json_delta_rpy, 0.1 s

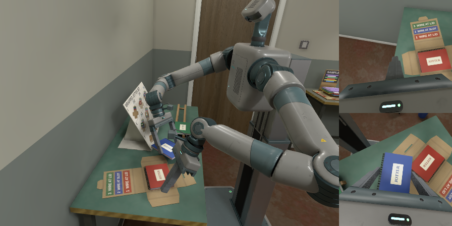R 454 99 66, -32 32 -89, 72 69 -1, 112. L 492 447 124, 45 7 -89, 17 -99 0, 0. Base. Camera 540 1001 670, -8 -91 -42, -100 6 5

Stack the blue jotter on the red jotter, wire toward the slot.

{"right": {"position": {"x": 6.0, "y": 19.4, "z": -2.0}, "rotation": {"roll": 0.0, "pitch": 0.0, "yaw": -4.5}, "grip": 0.80}}
